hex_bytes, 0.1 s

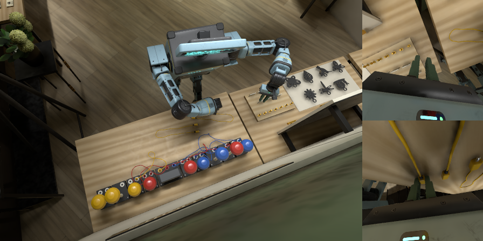R 167 1392 600, -64 77 7, -10 0 -99, 13. L 614 1204 610, -4 98 -18, -96 1 28, 16. Base. Camera 2208, 4 94 35, 100 -5 0

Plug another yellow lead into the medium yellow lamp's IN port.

7EF8067EC800800800FFF800800800800800800DB2800800800
